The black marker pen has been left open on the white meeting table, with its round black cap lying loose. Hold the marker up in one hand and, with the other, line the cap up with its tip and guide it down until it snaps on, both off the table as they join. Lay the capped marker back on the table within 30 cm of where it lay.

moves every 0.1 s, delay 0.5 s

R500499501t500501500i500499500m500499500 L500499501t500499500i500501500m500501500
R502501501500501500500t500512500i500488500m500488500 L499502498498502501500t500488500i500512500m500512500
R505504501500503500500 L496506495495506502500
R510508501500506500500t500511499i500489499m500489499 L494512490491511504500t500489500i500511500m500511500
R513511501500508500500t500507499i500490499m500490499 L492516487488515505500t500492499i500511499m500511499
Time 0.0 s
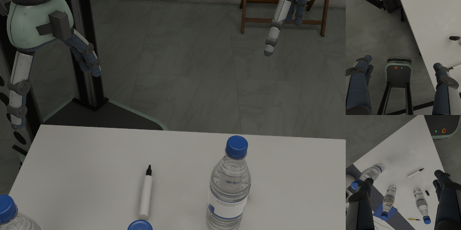C543 R459588356500600500552500585126t500425646i512574647m488574647e450531380 L559600421500600500448500415126t500575645i512426647m488426647e543541441

R514513501500509500500t500506500i500489500m500489500 L490518485485516506500t500494500i500511500m500511500
R515515501500509500500t500506500i500488500m500488500 L489518484484517505500t500494500i500511500m500511500
R515515501500509500500t500506500i500488500m500488500 L489519484483516505500t500494500i500512500m500512500
R515515501500510500500t500507500i500488500m500488500 L490519483482516504500t500493500i500512500m500512500
R515516501500510500500t500508500i500488500m500488500 L490519483481515503500t500492500i500512500m500512500
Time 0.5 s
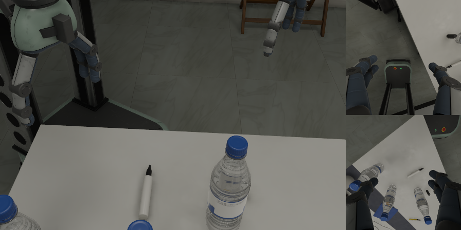C543 R460589357500600500555500584107t500437646i512562647m488562647e451532380 L558602420498600496443495418109t500563646i512438647m488438647e543542442

R515517501500511500500t500509500i500488500m500488500 L490520483481514502500t500492500i500512500m500512500
R515517501500511500500t500509500i500495500m500495500 L489520483481513502500t500491500i500505500m500505500
R515517501499511500500t500509500i500495500m500495500 L489520483480513501500t500491500i500505500m500505500
R515518501499511500500t500509500i500497500m500497500 L489520482479512500500t500491500i500504500m500504500
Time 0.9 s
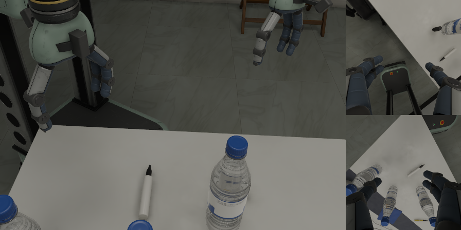C543 R466595357500600500565500576085t500445646i512547647m488547647e456538379 L553609413488597477428476436086t500555646i512452647m488452647e545551447

R514518501500512500500t500502500i500499500m500499500 L490520482478511498500t500490500
R514520501500513499500t500507499i500493499m500493499 L490521481478509497500t500494499i500507499m500507499
R515520501500513499500t500505500i500499500m500499500 L490521481478508496500t500495500i500501500m500501500
R515521501500513500500 L489521480478507495500t500492498i500506499m500506499
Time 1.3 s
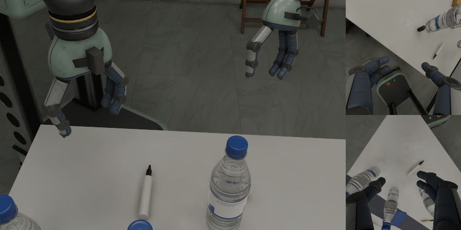C543 R471601357500600500574500567064t500455646i512536647m488536647e461543379 L550616406480589459419461456065t500546646i512464647m488464647e545562451

R514522501500514500500t500506500i500497500m500497500 L489521480478506494500t500499500i500498500m500498500
R514523500500515500500t500501500i500501500m500501500 L489521480478504492500
R514524501500515500500 L489521479478502490500
R514525501500516500500 L489521478479500488500
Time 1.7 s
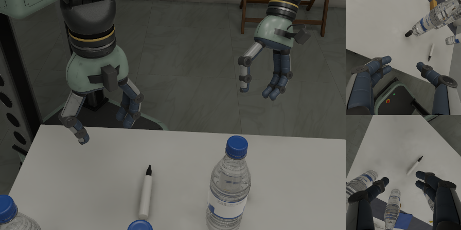C543 R476608357500600500583500556053t500462645i512532646m488532646e465548379 L546623399475576441414455478050t500536645i512469646m488469646e544574454

R513526501500516500500 L489521478480498487500
R512528501499517500500 L490520478482496485500
R512529501500518500500 L490519478484495483500
R511530501500519500500 L491518478487493482500
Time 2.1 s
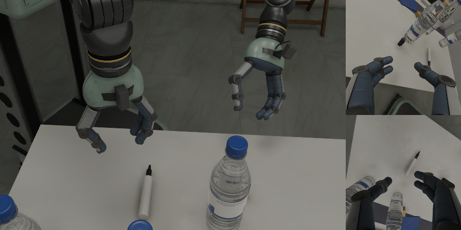C543 R480615357500600500590500543046t500467645i512531646m488531646e468553379 L543630392475563426410457494047t500533645i512469646m488469646e542585456

R510530501500519500500 L492517478490492481500
R508527501499517499500 L493514481493492483500
R506521501499514499500 L495511485496493485500
R503514501500509500500 L497506490498495490500
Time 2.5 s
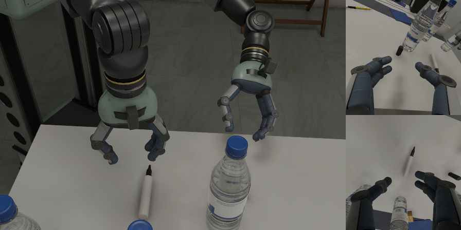C543 R485626357500600500597500523049t500466645i512532646m488532646e473563379 L539637383486545412404473501050t500534645i512468646m488468646e531602455

R502506500500505500500
R501502500 L500500499
hold
hold
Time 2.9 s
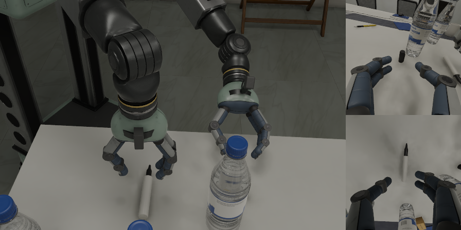C543 R489636357500600500600500501049t500466645i512533646m488533646e476571378 L536643376503535407400493495050t500534645i512468646m488468646e522611451

hold
hold
hold
R500498501 L500498501
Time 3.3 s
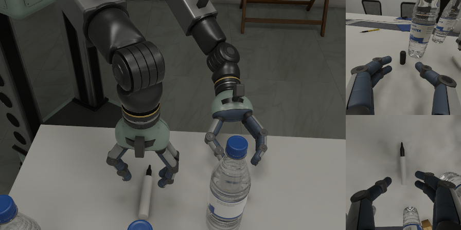C543 R489639357500600500600500495049t500466645i512533646m488533646e476573378 L536644374508534406400500491050t500534645i512468646m488468646e519612450

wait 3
R500503501t500507500i500493500m500493500 L501501496t500495500i500504500m500504500
R500509501t500503500i500498500m500498500 L502503490
R500518501t500512498i500491499m500491499 L502507482i500504500m500504500
R500524501t500505500i500495500m500495500 L503510477t500495500i500504500m500504500
R500527501t500504500 L503511474t500499500i500500501m500500501
R500526501i500499500m500499500 L503511475500499499500t500493498i500505499m500505499
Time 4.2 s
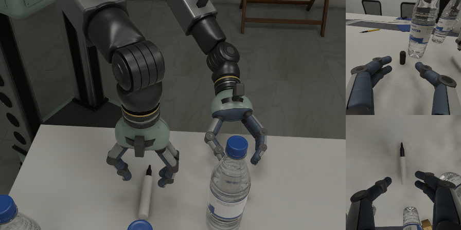C543 R489639357500600500600500495048t500467645i512532646m488532646e476573378 L536644374508534406400500491049t500534645i512468646m488468646e519612450

R500521501t500511497i500492498m500492498 L502509480t500498500i500503500m500503500
R500515501t500501500i500498500m500498500 L501506486t500492498i500506498m500506498
R500508501t500507498i500494499m500494499 L501503492500500500500t500502501i500499501m500499501
Rt500496501i500502501m500502501 Lt500502501i500500501m500500501
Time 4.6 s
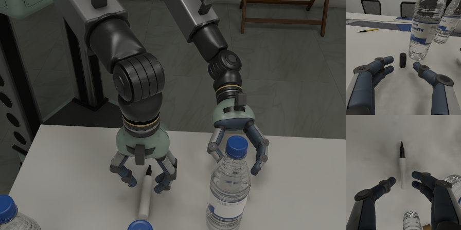C543 R489646358500600500600500495032t500475645i512525646m488525646e476579378 L537648367508534406400500492039t500528645i512472646m488472646e521615443

Rt500497501
L500499501
Rt500498501
Rt500503501i500496501m500496501 Lt500495500i500506500m500506500
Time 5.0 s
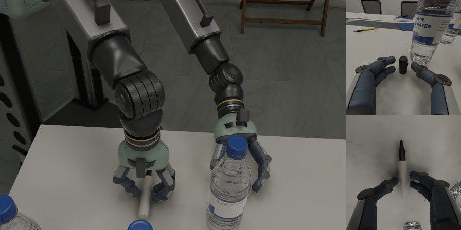C543 R489653358500600500600500495024t500480644i512521646m488521646e476585378 L537650361509534406400501491030t500523644i512476646m488476646e521618437

Ri500496500m500496500
Rt500505500i500495500m500495500 Lt500495500i500506500m500506500
Rt500505500i500495500m500495500 Lt500495500i500506500m500506500
Rt500505500i500495500m500495500 Lt500495500i500506500m500506500
Rt500505500i500495500m500495500 Lt500495500i500506500m500506500
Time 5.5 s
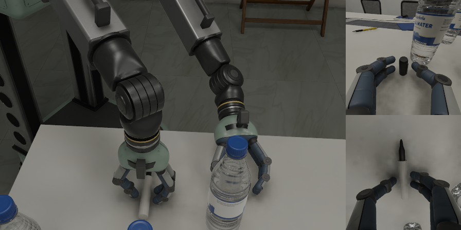C543 R489653358500600500600500495028t500477645i512522646m488522646e476585378 L538650360509534406400500491034t500526645i512475647m488475647e521618437

Rt500501500i500499500m500499500 Lt500495500i500506500m500506500
Rt500510496i500492497m500492497 Lt500499500i500506500m500501500
Rt500520490i500485493m500485493 Lt500495498i500504498m500505498
Rt500526486i500480491m500480491 Lt500485493i500511495m500512495
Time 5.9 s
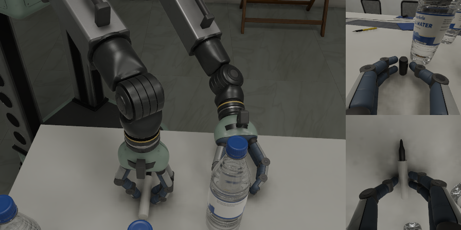C543 R489653358500600500600500495019t500482646i512518647m488518647e476585378 L538650360509534406400500491022t500520645i512481647m488481647e521618437

Lt500475487i500517491m500519491
Rt500525487i500480492m500480492 Lt500474486i500519490m500521490
Lt500476488i500519491
Ri500480491m500480491 Lm500521490
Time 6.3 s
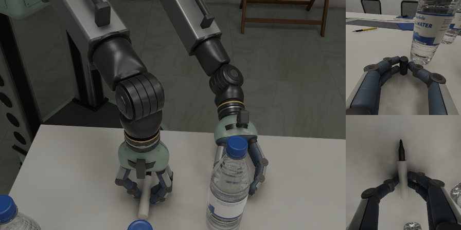C543 R489653358500600500600500495015t500483646i512516647m488516647e476585378 L538650361509534406400500491015t500517646i512486648m488485648e521618437

hold
hold
R501496500 L500492501
R501493500500500499500 L500484502
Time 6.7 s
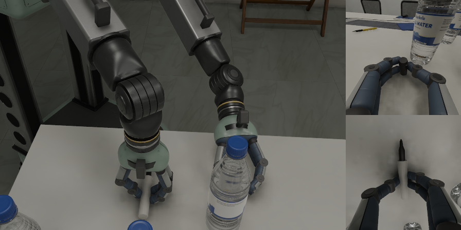C543 R489653358500600500600500495012t500485645i512515646m488515646e476585378 L537650360509534406400500491010t500514644i512488646m488487647e521618437

R501488501501503497500 L498471504
R500485501503506495500 L497462507
R500482501506510492500 L495455509501500500500
R501481501509513489500 L494453511
R501482503511515487500 L492454512501500499500
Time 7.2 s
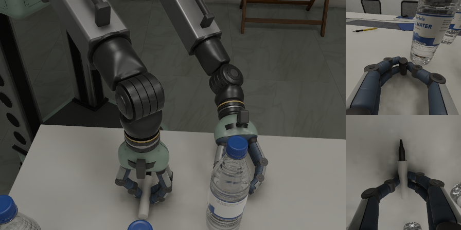C543 R489652358500600500600500495012t500485645i512514646m488514646e476584378 L537648361509534406400500491010t500514644i512488646m488487647e521616437

R502483503512515487500 L491456513501500499500
R503483504513515487500 L490458514
R503483504514515487500 L489459515501500499500
R504483506514514486500 L488461516
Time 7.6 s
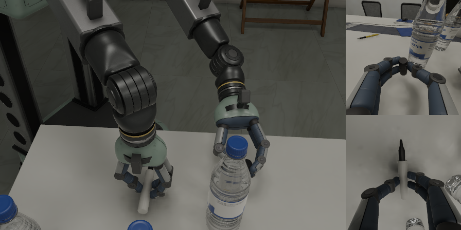C543 R490648358507600504599494487012t500485645i512514646m488514646e474581377 L536637363509535407400500491010t500514644i512488646m488487647e520607439

R504484506515514486500 L487461516501500499500
R506484507515513486500 L487463516
R506485507516512487500 L486464516501500500500
R507485509516511487500 L486466517501500500500
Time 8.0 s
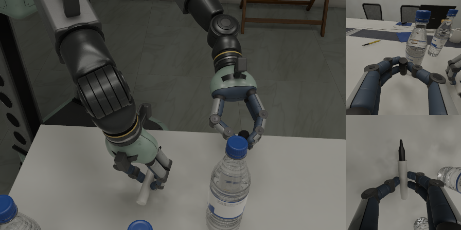C543 R491642359524596515593482468012t500485645i512514646m488514646e466578372 L533622367509536407400502491010t500514644i512488646m488487647e517593444

R508485509517510486500 L485467517501500499500
R509485510517510486500 L486469516501500499500
R509486511517509486500 L486471516501500499500
R510486512517508486500 L486473515
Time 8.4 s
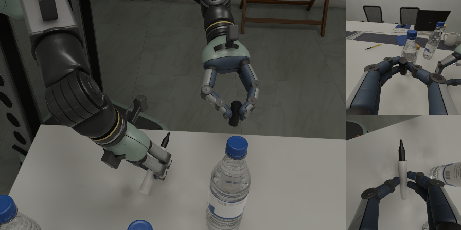C543 R493636362544585527581475447012t500485645i512514646m488514646e457578368 L528608373510537408400503491010t500514644i512488646m488487647e511579451

R510486513518508486500 L486475514501500499500
R512486513519507486500 L487477513
R513487514519506486500 L488480512501500499500
R514488515519504486500 L489483510501500500500
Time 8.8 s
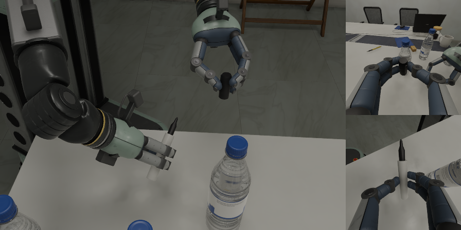C543 R496631365559572536571474435012t500485645i512514646m488514646e452580366 L524598378510538408401504491010t500514644i512488646m488487647e507571455

R514487516519504486500 L490486508501499500500
R515488517519503486500 L491488506501499500500
R516488518520502486500 L492491504501500499500
R517488519520500486500 L494495501502500499500
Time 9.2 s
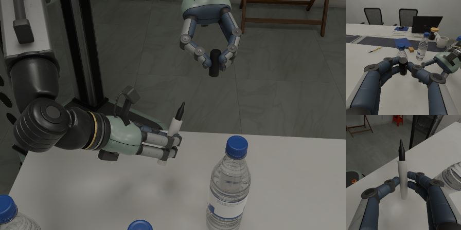C543 R500627369573553543561479423012t500485645i512514646m488514646e448586366 L519590383511539409401505491010t500514644i512488646m488487647e502564460

R518488519519500487500 L496498499t500478489m500522489
R516490517516499489500 L498500497
R513492514513499491500 L499501497
R508495509508499494500 L500501498
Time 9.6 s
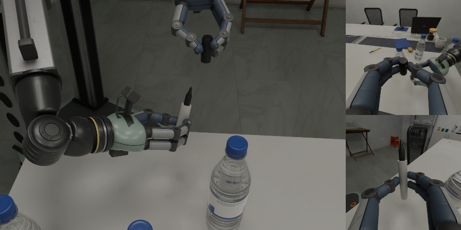C543 R505622375582530549554488417012t500485645i512514646m488514646e448594367 L515586385511540409401505490010t500514644i512488646m488487647e498559463

hold
hold
L501499500501500499500
hold
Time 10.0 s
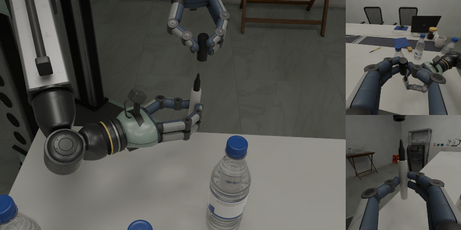C543 R511618381584506553553498416012t500485645i512514646m488514646e451603370 L514585385512542410401506490010t500514644i512488646m488487646e496558463

hold
L500499501
L500500501
L499504502500500501500
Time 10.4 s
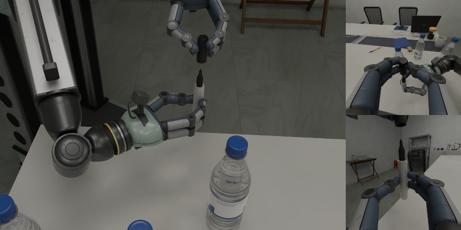C543 R512617383584500554554500416012t500485645i512514646m488514646e453606371 L514586384512542410401506490010t500514644i512488646m488487646e496558462

L499508502
L499512502
L500513501
L500514501
L501512501
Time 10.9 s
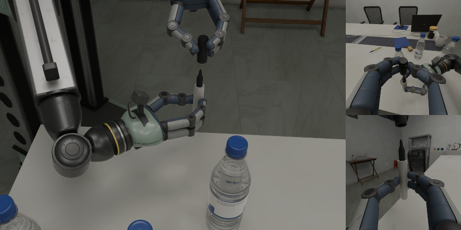C543 R512617383584500554554500416012t500485645i512514646m488514646e453606371 L514586384512543410401507490010t500514644i512488646m488487646e496558462

L501508501
hold
hold
hold
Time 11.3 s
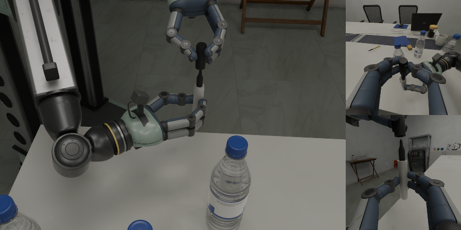C543 R512617382584500554554500416012t500485645i512514646m488514646e453606371 L513590385512543410401506490010t500514644i512488646m488487646e496561462

L500505500
L500511500
L500516501
L500516501
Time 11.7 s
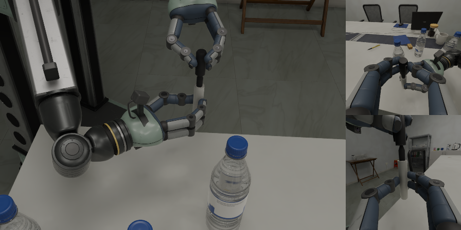C543 R512617382584500554554500416012t500485645i512514646m488514646e453606371 L514593385512543410401506490010t500514644i512488646m488487646e496563462

Rt500524488 L501515501
L501513500
L501510500
L500509501
hold
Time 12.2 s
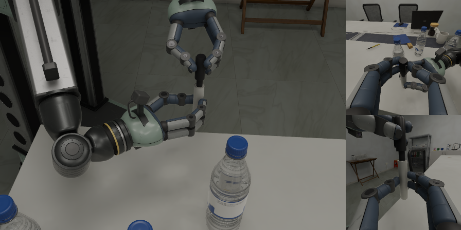C543 R512617382584500554554500416012t500485645i512514646m488514646e453606371 L514596385512543410401506490010t500514644i512488646m488487646e496566462

hold
hold
L499506501t500479490i500519491
L499507500
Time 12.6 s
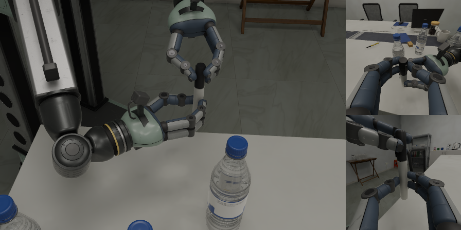C543 R512618383584501554554500416012t500485645i512514646m488514646e453606371 L514600385512542410401506490010t500514644i512488646m488487646e496570462

hold
Rt500511494i500489495m500494498 Lt500478490i500516492m500523489
Rt500504498i500495498m500497499
Rt500500501i500498500m500500501 L500499500
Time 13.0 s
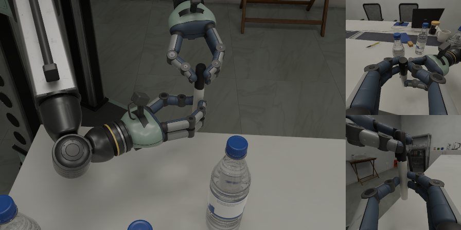C543 R512618383584501554554500416012t500485645i512514646m488514646e453606371 L514601385512542410401506490009t500514644i512489646m488487646e496570462

Rt500493506i500508504m500503504
R501502502i500508504m500503504 L500500500
R501506502t500496505m500501503e501505501 L500503500e500505499
R501513502t500498503m500498501e501512501 L499511499e500513499
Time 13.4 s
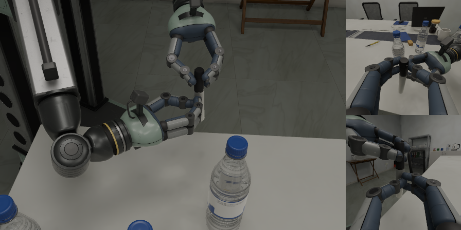C543 R512616382584500554554500416000t500499639i512505642m488503642e453605371 L514603385512543410401507490009t500515644i512490646m488487645e496571462

R501522502t500501500i500495498m500496498e501521501 L499520499e500521499
R500495501500500500500t500510494i500486494m500488494e500497501 L500495500500500500500e500497500
Rt500518488i500479491m500481490e500488500 Le500488500
Rt500518489i500482492
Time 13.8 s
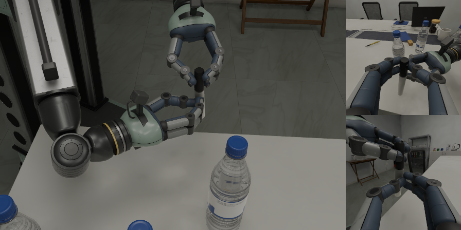C543 R512616382584500554554500416000t500497642i512510645m488507645e453606370 L514603385512543411401507490009t500515645i512490646m488487645e497571462

Rt500516490i500485493m500483491 Lt500477489m500521491
Rt500512492i500489494m500487493
R501500500t500507496i500493497m500491496
Rt500501499i500498499m500496498
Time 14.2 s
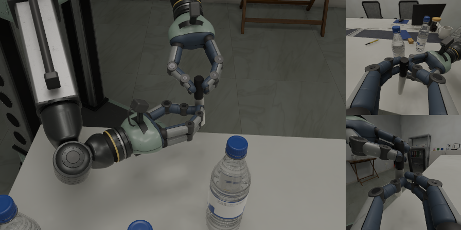C543 R512619382584499554554500416000t500500642i512507644m488505645e452606370 L514605385512543411401507490009t500515645i512490646m488488645e497572462

Rt500498501i500500501m500499500
Rt500497502i500501501m500499500
Rt500499501i500499500m500498499 L500499499
Rt500501500i500498499m500497498
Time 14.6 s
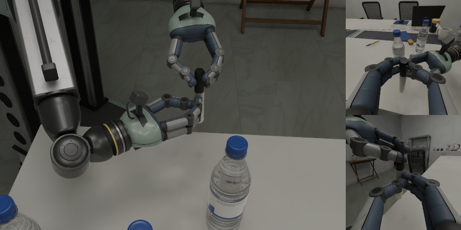C543 R512617382584500554554500416000t500501641i512505644m488503645e452606370 L514603385512543411401507490009t500515645i512490646m488487646e497571462

Rt500502500i500497499m500495498
Rt500502499i500496498
Rt500503499i500495498m500494498
Rt500502500i500496499
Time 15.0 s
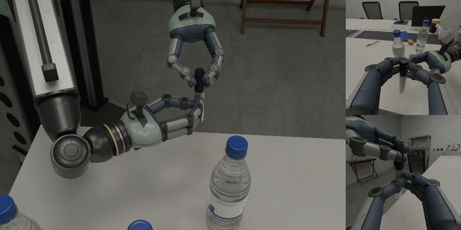C543 R512617382584500554554500416000t500499642i512507645m488505646e453606370 L514603385512543411401507490009t500515645i512490646m488487646e497571462

Rt500496502i500501501m500499500
R501503501 L500503500
R501510501e500510501 L500510500e500512499
R501519502e500519501 L500520499e501520499
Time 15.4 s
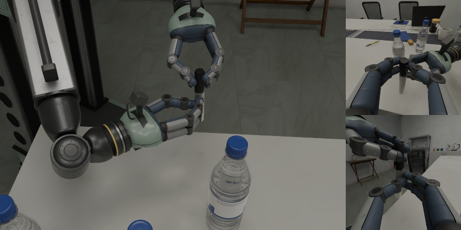C543 R512617382584500554554500416000t500500642i512507645m488505646e453606370 L514603385512543411401507490009t500515645i512490646m488487646e496571462

R501525501e500525500 L500526499e500526499
R501524501e500524500 L500524500e500525499
R501523501i500499499e500524500 L500524500e500525500
R500522502t500497501m500499499e500523501 L500522500e500524500
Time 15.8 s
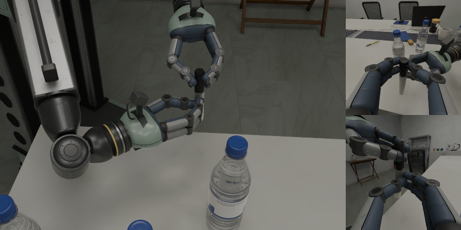C543 R512617382584500554554500416000t500499643i512507646m488505646e453606370 L514603385512543411401507490009t500515645i512490646m488487646e496571462

R500523501e500524501 L500524500e500526499
R501524501i500499500e500525501 L500524500e501526499
R501523501t500496502e501525500 L500524500e500526500
R501523501e500524501 L500523499e500526499
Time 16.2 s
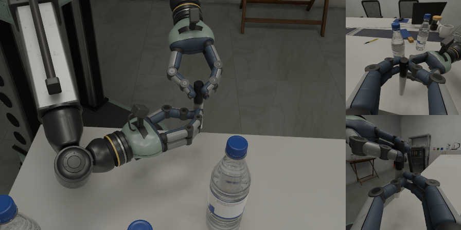C543 R512625382584500554554500416000t500499642i512507646m488505646e453614370 L514611385512543411401507490009t500515645i512490646m488487646e497579462

R501519501e500520501 L500520499e501523499
R501512501e500514501 L500512499e501516500
L500505500
Rm500499500
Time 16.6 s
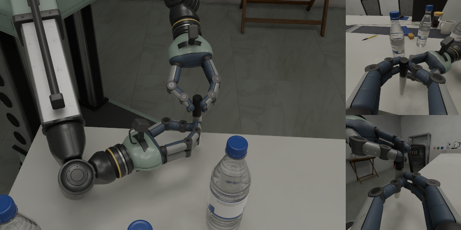C543 R512633382584500554554500416000t500499642i512507646m488505646e453622370 L514619385512543411401507490009t500515645i512490646m488487646e496587462

Rt500501500i500496499m500497499
Rt500504498i500494498m500494498
Rt500512492i500487493m500487493
Ri500488494
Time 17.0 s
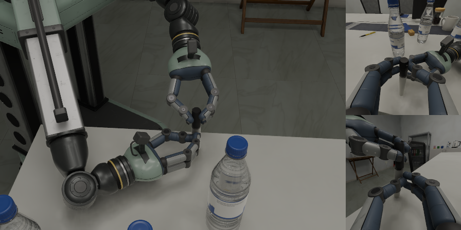C543 R512641382584500554554500416000t500499642i512507646m488505646e453630370 L514627385512543411401507490009t500515645i512490646m488487646e496595462

R500499501t500513492i500487493m500486493
R498499499t500507495i500492495m500492495 L501500502499499501500
R496499496t500491502i500505500m500506500 L502500504498497501500
R495499495t500479504i500517502m500520502 L503500507498494502500
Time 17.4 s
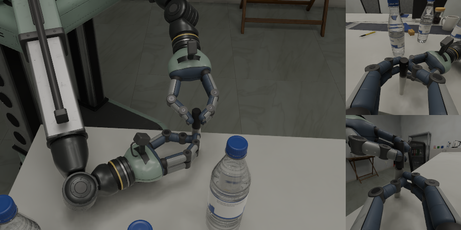C543 R512641382584500554554500416000t500499642i512506646m488505646e453630370 L514627385512543411401507490009t500515645i512490646m488487646e496595462

Rt500478504i500517502m500521502 L503499508497493502500
R497499500500502501500t500479504i500516502m500518502 L503499509497492502500
R497500504499505502500t500489502m500508501 L503499509497493502500
R495500508499511503500m500503500 L502499508498494502500
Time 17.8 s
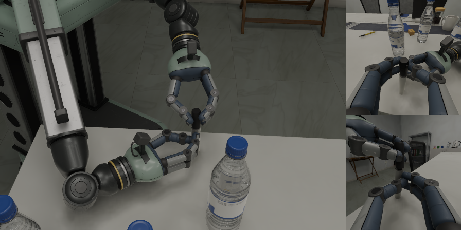C543 R512641382584500554554500416000t500501641i512504645m488503645e453630370 L514627385512543411401507490009t500515645i512490646m488487646e496595462

R493500512498515504500 L502499506499496501500
R492500514498519505500 L501499504499497501500
R493500516497520505500
R495500515498518505500
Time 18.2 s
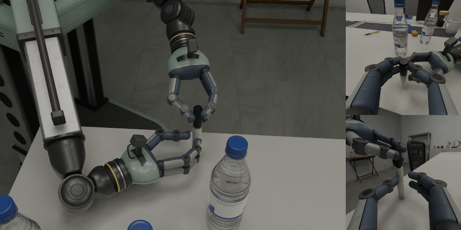C543 R511641381584500553553500416024t500480645i512520646m488521647e451630369 L515627387518541411402504482009t500515645i512490645m488487646e494596464

R497500514498515504500
R498500509499510503500
hold
hold
